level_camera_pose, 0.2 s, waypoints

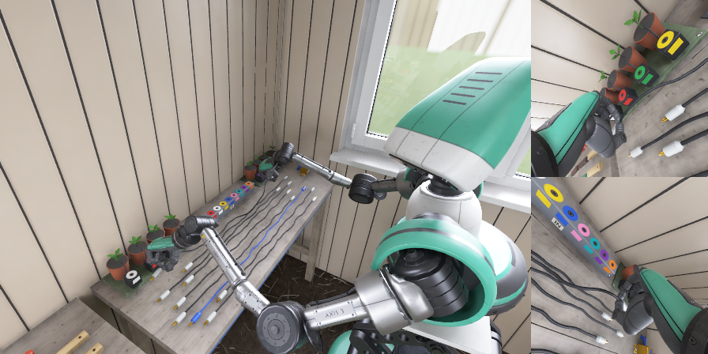R 41 647 1090, 22 93 31, -83 1 56, 0, tips 18 40 107, 19 53 108, 7 45 63, -10 43 56, -22 42 51. L -290 676 596, -24 92 -31, 87 6 -49, 0, tips 17 -40 108, 19 -53 108, 7 -46 62, -10 -43 56, -22 -42 50. Base. Camera 734, 2 50 87, 100 -3 0
R510662522522593531417501556000t500500500i500500500m500500500r500500500l500500500 L427669399476592469587506451000t500500500i500500500m500500500r500500500l500500500 B500500500

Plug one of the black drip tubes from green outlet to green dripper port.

R508658514514597521420499560000t504526480i506477481m500500499r500500499l500501499 L429667401479596480591512460000t502485490i503514491
